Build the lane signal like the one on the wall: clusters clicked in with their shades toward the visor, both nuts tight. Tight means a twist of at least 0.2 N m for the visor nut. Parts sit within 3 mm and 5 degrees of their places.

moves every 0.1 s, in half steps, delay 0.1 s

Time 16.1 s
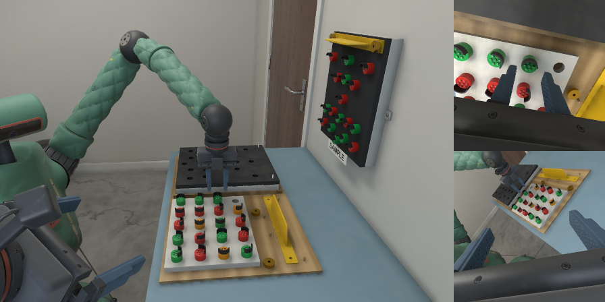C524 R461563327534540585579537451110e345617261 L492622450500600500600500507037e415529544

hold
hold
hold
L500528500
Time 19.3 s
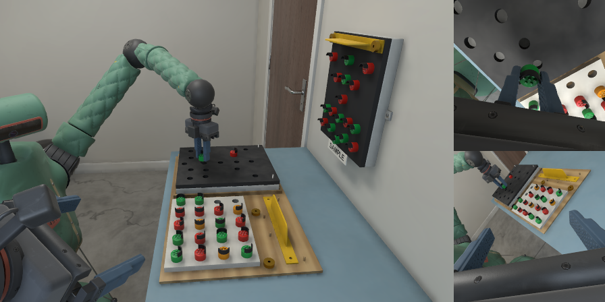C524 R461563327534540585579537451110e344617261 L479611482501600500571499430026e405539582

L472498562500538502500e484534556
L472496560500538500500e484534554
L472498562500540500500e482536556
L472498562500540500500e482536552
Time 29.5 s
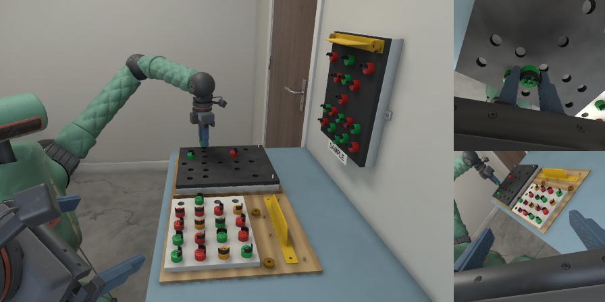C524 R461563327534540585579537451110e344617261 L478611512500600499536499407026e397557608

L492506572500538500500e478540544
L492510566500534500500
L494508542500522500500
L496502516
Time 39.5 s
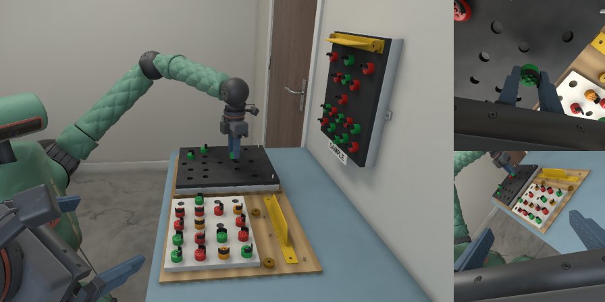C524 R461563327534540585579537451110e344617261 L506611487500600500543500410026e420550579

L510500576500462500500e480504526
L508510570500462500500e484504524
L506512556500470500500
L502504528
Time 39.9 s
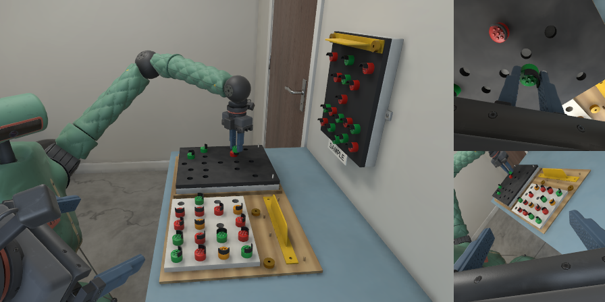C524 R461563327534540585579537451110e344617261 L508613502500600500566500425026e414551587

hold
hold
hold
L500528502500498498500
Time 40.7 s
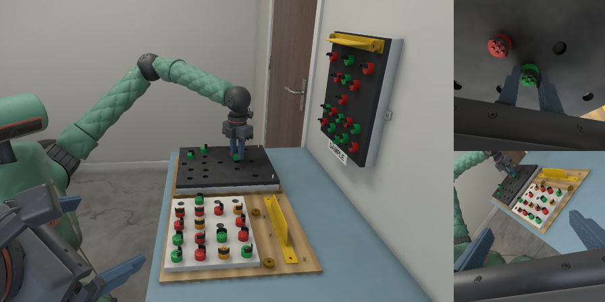C524 R461563328534540585579537451110e344617261 L509622504500600500569500428026e415554589

L500534502
L500528502
L500530502
L500532502
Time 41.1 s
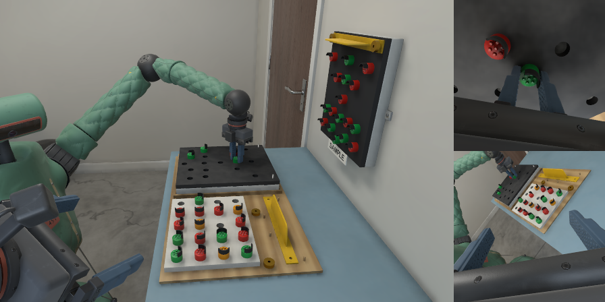C524 R460563327534540585579537451110e344617261 L509624504500600500569500428026e416555589

hold
hold
hold
L500516502
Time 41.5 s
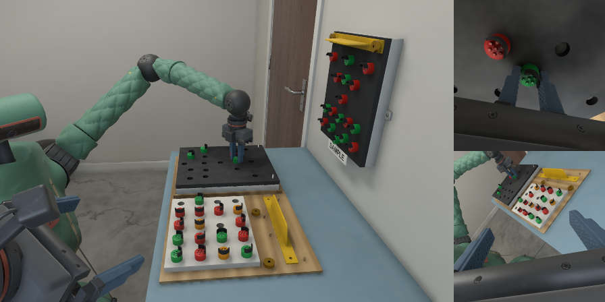C524 R461563327534540585579537451110e345617261 L509625504500600500569500428026e416555589

L500502502e504498494
L500496502
L500492502
hold
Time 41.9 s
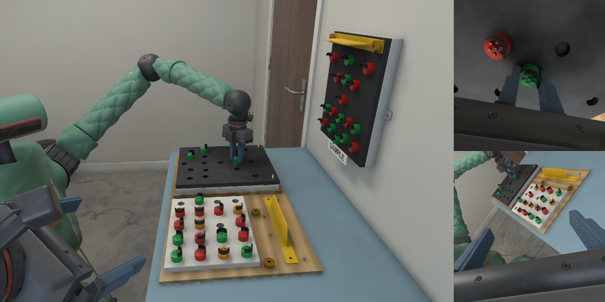C524 R461563327534540585578537451110e345618261 L509625504500600501569501428026e416555589

hold
hold
hold
L500492502498500498511
hold
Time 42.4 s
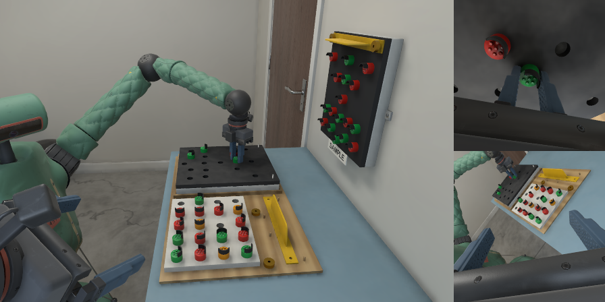C524 R461563327534540585579537451110e344617261 L509625504500600501569501428026e416554589

hold
hold
hold
L498490500
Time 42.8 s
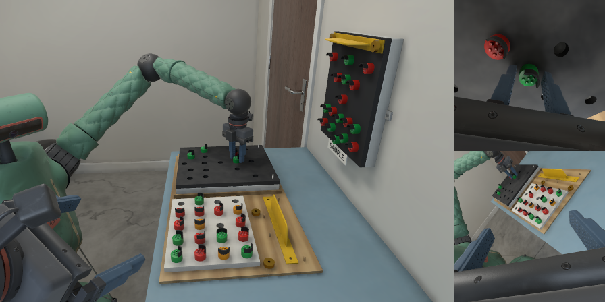C524 R461563327534540585579537451110e344617261 L509624504500600500569500428037e416554589

L498456500
L494424496e496478482
L476432464e498472470
L458466428500502500500e508474460
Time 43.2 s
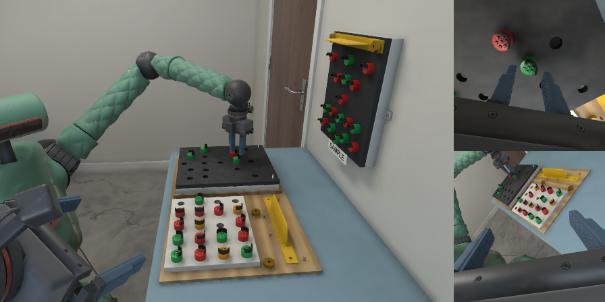C524 R461563327534540585579537451110e344617261 L508614503500600500569500428037e414552588

L448492406e514476452
L446496402500502500500e516476448
L444498402e516476446
L444498404498502500500e518476444
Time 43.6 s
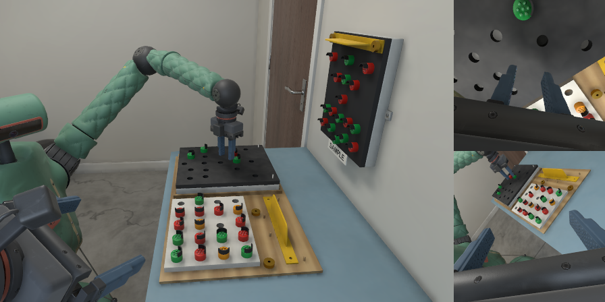C524 R461563327534540585579537451110e344617261 L498612483500600500568500427037e414546580

L444498402498504500500e518476440
L444498404e520480438
L444504402500502500500e522482434
L448514408500502500500e524486434
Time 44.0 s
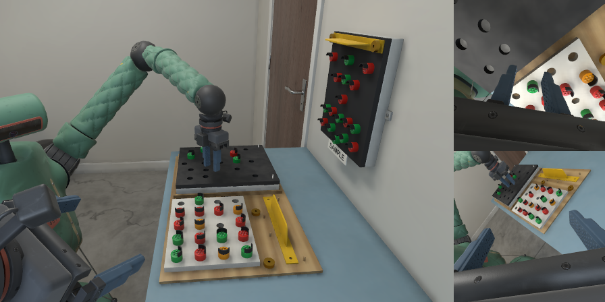C524 R461563327534540585579537451110e344617261 L486612463501600500567500426037e416540569

L458538428e526496444
L472554452498502500500e528508460
L484540478
L492514494
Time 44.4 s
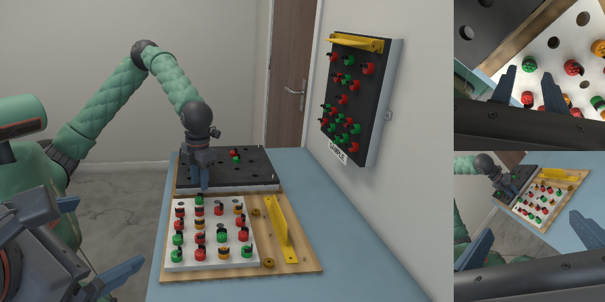C524 R461563327534540585579537451110e345617261 L479621449501600500566500425037e420538559

hold
hold
L500526502
L500554502
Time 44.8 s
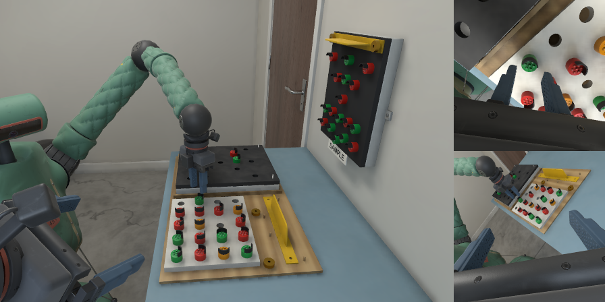C524 R461563327534540585579537451110e345617261 L478622448501600500566499425037e420538558

L500558502e528520488
L498536502e518510486
L496516502500502500500
hold
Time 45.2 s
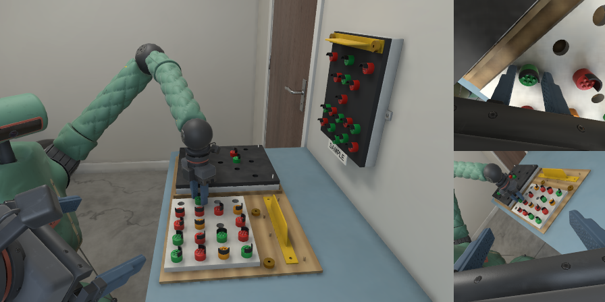C524 R461563327534540585579537451110e345617261 L478632448500600500566500425037e424541558

hold
hold
L500496502500500500477
hold
hold
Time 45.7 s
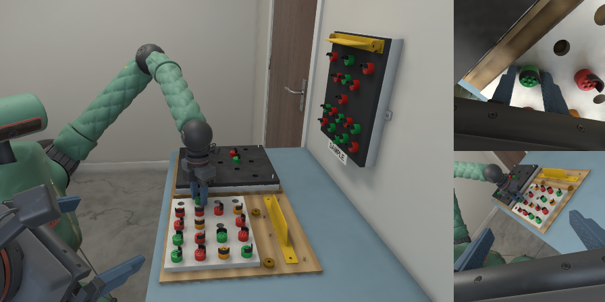C524 R461563327534540585579537451110e344617261 L479632449500600500565500424027e424541558

hold
L496476502
L496438502e488486496
L498408510500506500500e480482504
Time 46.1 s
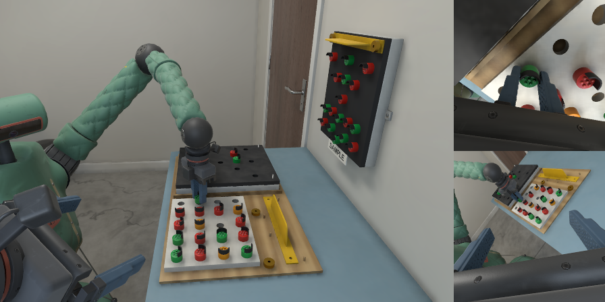C524 R461563327534540585578537451110e344617261 L478630449500600500565500424026e424541558

L498402524500516500500e480490518
L500424550500524500500e484506542
L502452580500528500500e484520564
L498476600500530500500e482530580
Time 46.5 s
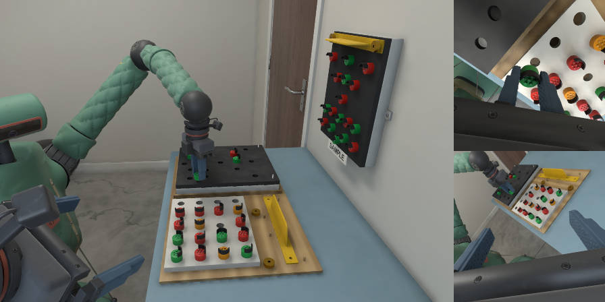C524 R461563327534540585579537451110e344617261 L479612455500600500555500417026e418539563

L486492604500530500500e476534584
L472496598500530500500e470532582
L460498596502528500500e464532582
L450498592502528500500e460534582
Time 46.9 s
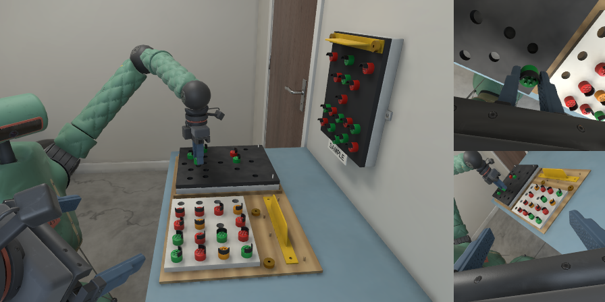C524 R461563328534540585579537451110e344617261 L475611476501600499536499407026e411545583

L442500590502530500500e456536582
L442502584500530500500e456538578
L446510574500526502500e460538566
L460512554500518502500
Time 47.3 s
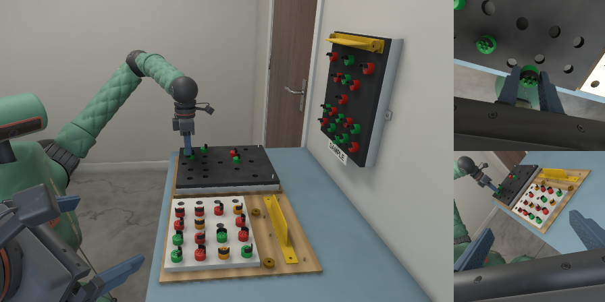C524 R461563327534540585579537451110e344617261 L464612495501600499515499401026e400552601

L480506526
hold
hold
hold
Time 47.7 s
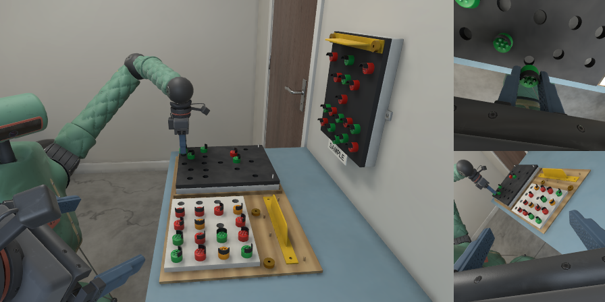C524 R461563327534540585578537451110e344617261 L461613499500600500510500400026e396556608

L500526504500502500500
L500554504e520516502
L500554502
L498534500
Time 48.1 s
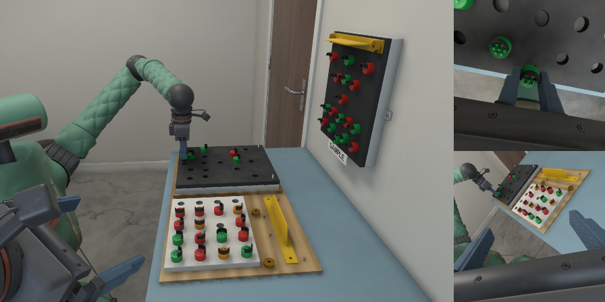C524 R461563328534540585579537451110e344617261 L461620500500600500509500400026e397558609

L498526500
L498528500
L498526502
L498530502
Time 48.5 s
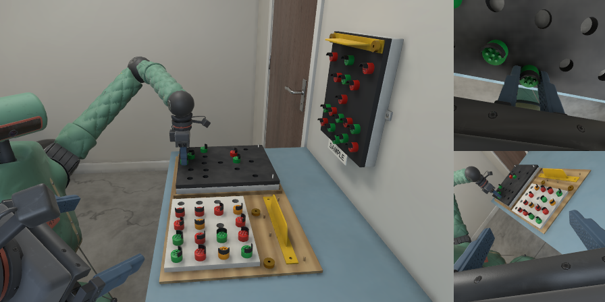C524 R461563327534540585579537451110e344617261 L461625500500600500509500400026e399560609

L498532502
Le510504494
hold
hold
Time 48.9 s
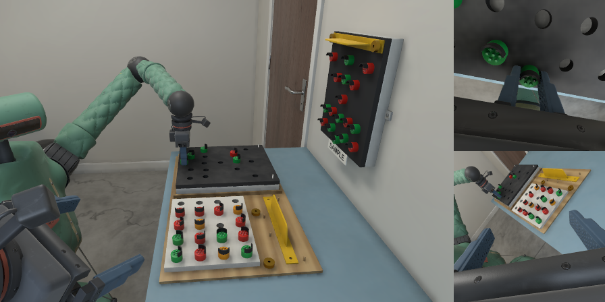C524 R461563327534540585579537451110e344617261 L461625500501600500509500400026e399560609

L498516502
L498502502
L498496500
L498492500
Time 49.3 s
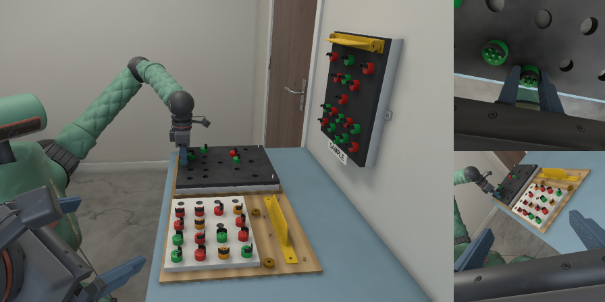C524 R461563327534540585578537451110e345617261 L461625500500600500509500400026e399560609

hold
hold
hold
hold
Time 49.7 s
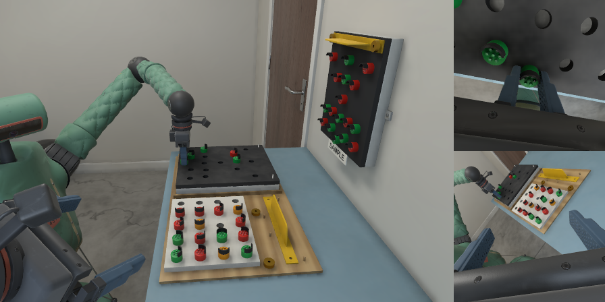C524 R461563327534540585579537451110e344617261 L461625500500600500509500400026e399560609

L498494500500500500511
hold
hold
hold
L498498502
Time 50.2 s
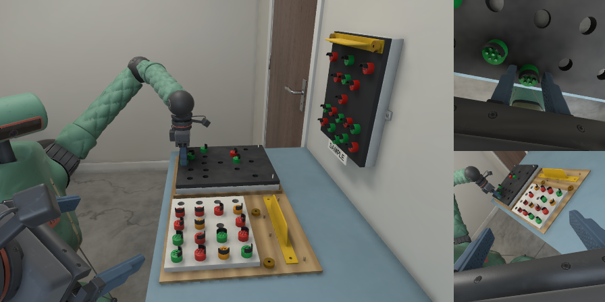C524 R461563327534540585579537451110e344617261 L461624499500600500509500400037e399560609

L498490504
L498456504e494484492
L498426496e492472482
L500436460e514464458
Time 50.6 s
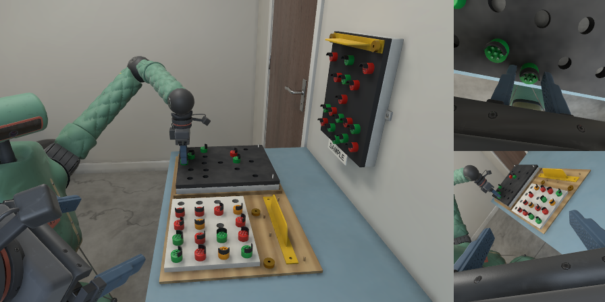C524 R461563327534540585578537451110e344617261 L461621500500600500509500400037e398559609

L504468422e544462432
L508490400500498500500e558460416
L508496398e558464414
L506498396500498500500e558466410
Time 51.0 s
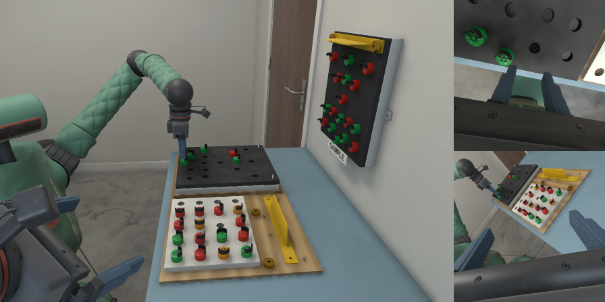C524 R461563327534540585578537451110e344617261 L462612486500600500509500400037e403551598

L506498394e558470406
L506498394498496498500e554474402
L506498398e548478406
L506496396e548480400
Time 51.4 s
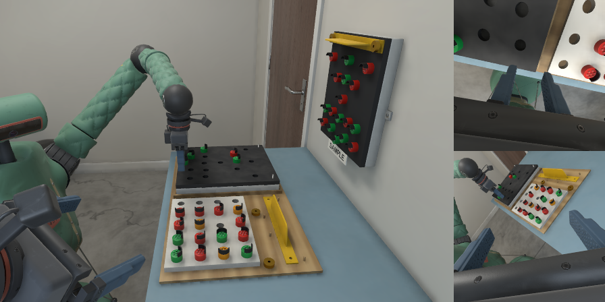C524 R461563327534540585579537451110e344617261 L464612464500600500511500401037e413544579

L508496394500498500500e548484396
L508498394e546488394
L506500396498498500500e542492396
L506506396498498500500e540496396
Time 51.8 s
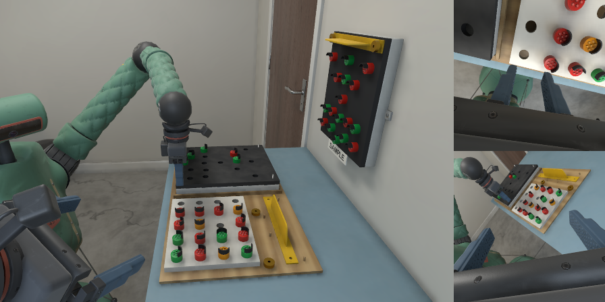C524 R461563327534540585578537451110e345617261 L466612442500600501513501401037e421540559

L506516404e538504400
L504536424500498498500
L502550450
L500538478498498500500
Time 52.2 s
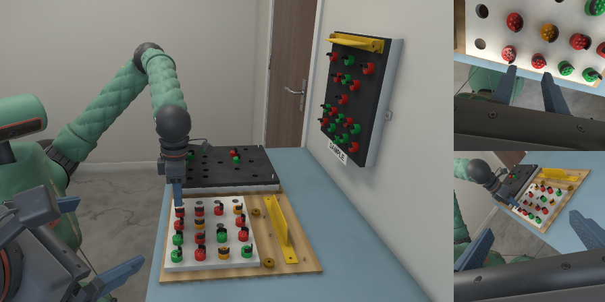C524 R461563327534540585579537451110e345617261 L467616421500600501514501401037e428539540

hold
hold
hold
L498528502500506498500
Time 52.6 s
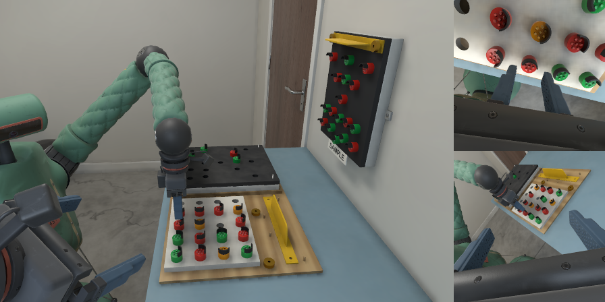C524 R461563328534540585579537451110e345617261 L467621418500600500515500401037e430541537

L498556502500512498500e526524488
L498558502e526522486
L498536502e518516486
L496514502e512512490
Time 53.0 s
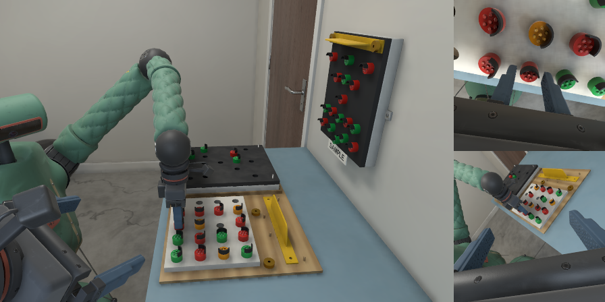C524 R461563327534540585578537451110e345617261 L467630418501600500510500400037e433544537

Le508508490
L498496502
hold
L500498502500500500477
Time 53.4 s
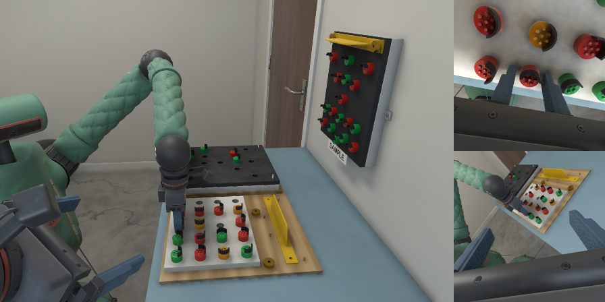C524 R461563327534540585579537451110e345617261 L467633418501600500510500400037e434544537

hold
hold
hold
hold
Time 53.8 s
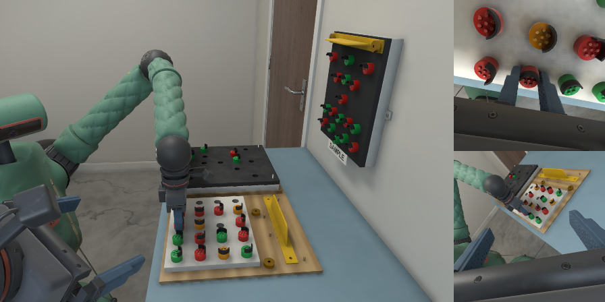C524 R461563327534540585579537451110e345617261 L467633418501600500510500400026e434544537

hold
L498490502
L498456502
L498420504e484484500
L502402516e478478510
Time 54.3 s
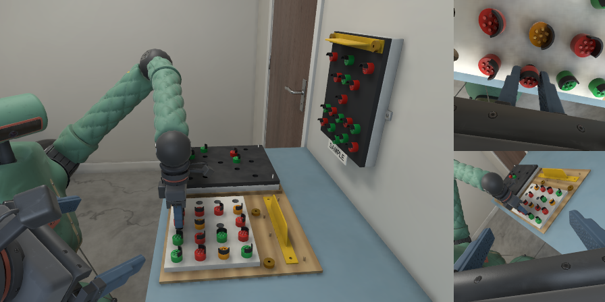C524 R461563327534540585578537451110e345617261 L468627418501600500510500400026e433544537

L510412534e482486522
L522438562e486498544
L530468586e490510560
L528486600e490516570
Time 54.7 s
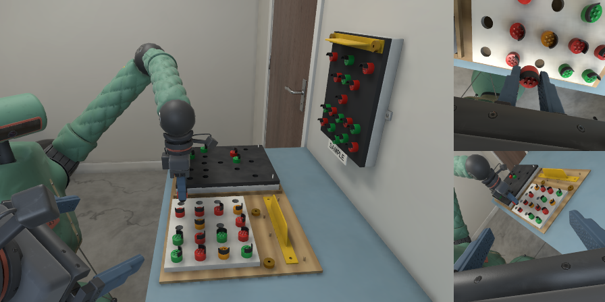C524 R461563327534540585579537451110e345617261 L471612427501600500510500400026e427540544

L520492606e488518576
L506496604e482518578
L494498604e474516580
L482500604e468516580
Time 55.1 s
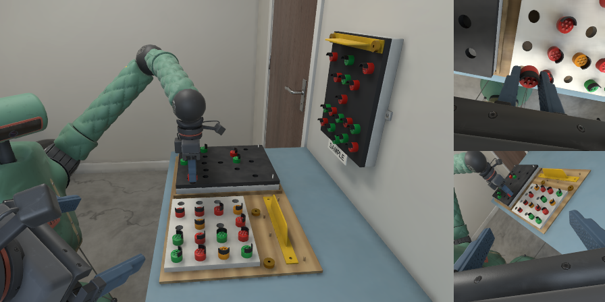C524 R461563327534540585579537451110e344617261 L474611449501600499510499400026e423543562

L474500602e464518582
L472504592e468520572
L476510580e472520560
L484508548
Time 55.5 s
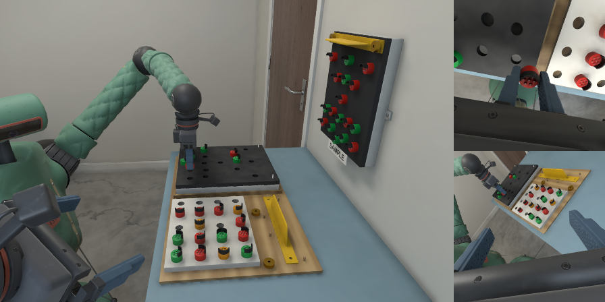C524 R461563327534540585579537451110e344617261 L470612469501600500510499400026e414546580

hold
L498498500
hold
hold
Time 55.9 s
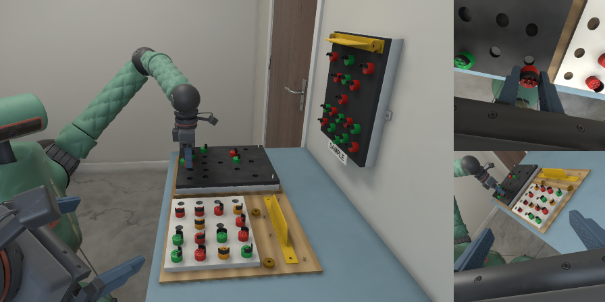C524 R461563327534540585578537451110e344617261 L469613472501600500510500400026e412547585

hold
L500526502500502500500
L500554502e526518496
L500554502e524518496
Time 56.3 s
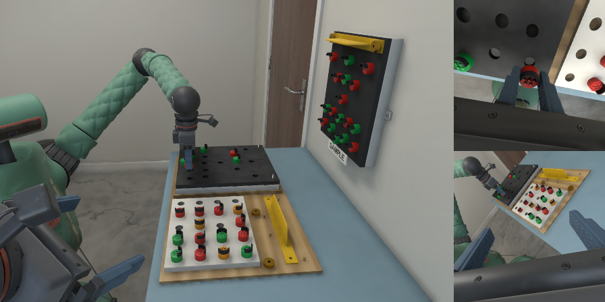C524 R461563327534540585579537451110e345617261 L469617473500600500509500400026e412548586

L498532502e516510494
L498528502e516512494
L496530502e516512494
L498526502e516510494
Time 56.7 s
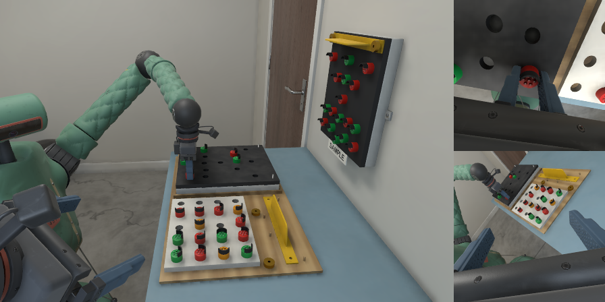C524 R461563327534540585579537451110e344617261 L469625473501600500509500400026e415551586

L498528502e516510494
L498530502
hold
hold
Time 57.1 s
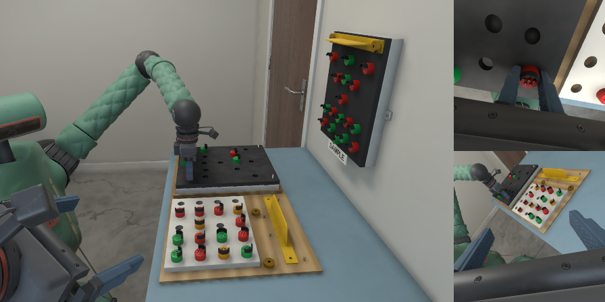C524 R461563327534540585579537451110e344617261 L469625473501600500509500400026e416551586

hold
L498514502
L498502502
L498496502
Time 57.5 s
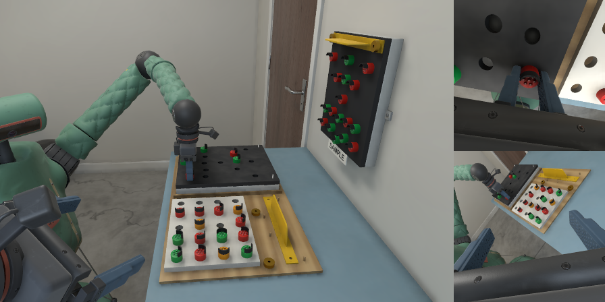C524 R461563327534540585579537451110e345617261 L469625473500600500509500400026e416551586

L496492502
hold
hold
hold
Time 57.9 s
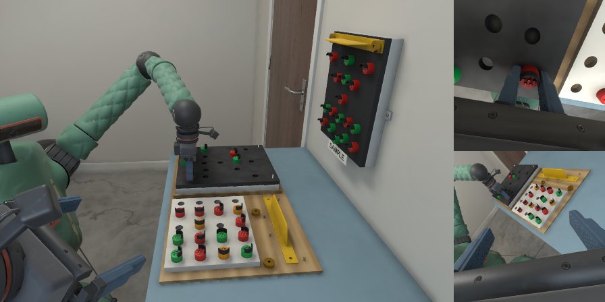C524 R461563327534540585578537451110e345617261 L469625473500600500509500400026e415552586

hold
L498492502500502500511
L498494502
hold
